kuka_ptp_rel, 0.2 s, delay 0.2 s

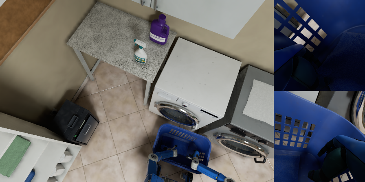R joints 49 49 -90 108 11 -72 132, 502 -149 182, 13 22 -97, 85 -53 0, 30, tips 15 16 124, 15 78 125, 7 43 74. L joints 38 15 -79 58 26 -89 147, 461 149 28, -2 1 -100, -14 -99 -1, 23, tips 15 -20 124, 15 -73 125, 7 -44 74. Torso joints 77. Base. Camera 246 414 2282, 33 11 -94, 32 -95 1

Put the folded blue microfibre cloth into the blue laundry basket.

R: GRIP(29.9)
L: PTP_REL {A1 0.16, A2 -0.65, A3 -0.29, A4 -1.16, A5 -0.14, A6 -0.76, A7 -0.20}
L: GRIP(21.1)
L: SET_thumb({thumb_x 0.0, thumb_y -2.4, thumb_z 0.2})
